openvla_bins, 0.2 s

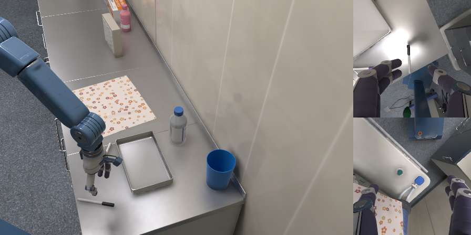R -436 361 600, -3 72 70, 41 -63 66, 126, tips 0 -75 146, 12 74 147, -12 74 147. L -242 199 1055, -3 72 70, -25 67 -70, 51, tips 0 41 146, 12 -28 147, -12 -28 147. Camera 1052, 3 -72 -70

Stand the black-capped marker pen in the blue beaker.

128 128 128 128 128 128 255 128 128 128 128 128 128 128 128 128 129 141 146 128 124 125 72 128 121 127 128 129 127 128 129 127
